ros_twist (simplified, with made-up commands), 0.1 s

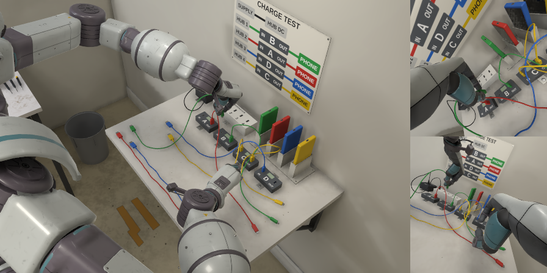R 545 -178 916, 37 26 -89, 91 11 41, 10, tips 24 37 133, 26 80 135, 9 54 93. L 731 79 950, -3 31 -95, -100 6 4, 0, tips 26 -44 153, 24 -71 155, 9 -54 81. Base. Camera 73 -696 1882, 41 55 -73, 80 -60 0

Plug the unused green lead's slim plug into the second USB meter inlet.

right_twist: {linear: {x: 0.150, y: 0.114, z: -0.035}, angular: {x: -0.37, y: -0.51, z: 0.08}}
right_gripper: {position: 0.010}
right_thumb: {thumb_x: 0.000, thumb_y: 0.000, thumb_z: 0.000}
right_index: {index_x: 0.000, index_y: 0.000, index_z: 0.000}
right_middle: {middle_x: 0.000, middle_y: 0.000, middle_z: 0.000}
left_twist: {linear: {x: 0.002, y: 0.002, z: -0.201}, angular: {x: 0.47, y: 0.01, z: -0.06}}
left_gripper: {position: 0.000}
left_thumb: {thumb_x: 0.000, thumb_y: 0.000, thumb_z: 0.000}
left_index: {index_x: 0.000, index_y: 0.000, index_z: 0.000}
left_middle: {middle_x: 0.000, middle_y: 0.000, middle_z: 0.000}
cmd_vel: {linear: {x: 0.000, y: 0.000}, angular: {z: 0.00}}
